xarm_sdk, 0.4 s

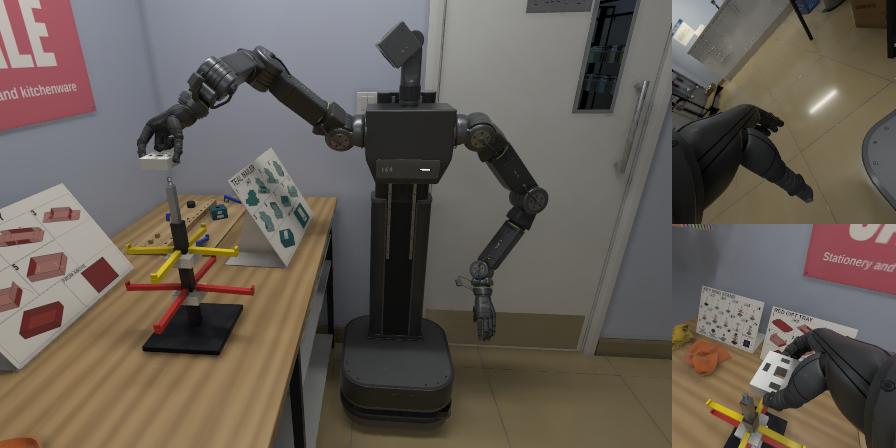R 592 -534 1196, 54 1 -84, 2 -100 0, 52, tips 12 7 105, 17 72 105, 3 72 105, -8 34 55, -18 33 50. L 171 268 491, 0 0 -100, -100 0 0, 81, tips 13 10 103, 18 -89 104, 3 -90 105, -11 -90 102, -24 -88 86. Base. Camera 1354 -103 1386, -91 -9 -39, -9 100 -2
right.set_servo_cartesian([592.1, -533.7, 1196.1, 179.9, -32.8, 1.1])
right.set_gripper_position(551)
right.move_thumb(12.1, 7.3, 105.1)
right.move_index(16.8, 72.0, 105.3)
right.move_middle(2.5, 72.2, 105.2)
right.move_ring(-8.5, 33.5, 55.0)
right.move_little(-18.2, 32.6, 49.6)
left.set_servo_cartesian([170.7, 268.0, 491.2, 179.9, -0.1, -90.0])
left.set_gripper_position(850)
left.move_thumb(12.6, 10.4, 103.3)
left.move_index(17.7, -89.0, 104.3)
left.move_middle(3.4, -89.5, 105.3)
left.move_ring(-10.6, -90.1, 102.1)
left.move_little(-23.7, -87.9, 85.7)
base.move(0.0, 0.0, 0.0)

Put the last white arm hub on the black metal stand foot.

right.set_servo_cartesian([620.1, -509.3, 1191.9, 180.9, -32.6, 0.0])
right.set_gripper_position(394)
right.move_thumb(12.5, 15.7, 104.9)
right.move_index(16.7, 69.0, 105.4)
right.move_middle(2.8, 68.4, 104.4)
right.move_ring(-8.3, 33.7, 55.7)
right.move_little(-18.0, 32.7, 49.6)
left.set_servo_cartesian([170.8, 268.1, 491.1, 179.9, 0.0, -90.0])
left.move_thumb(12.6, 10.3, 103.3)
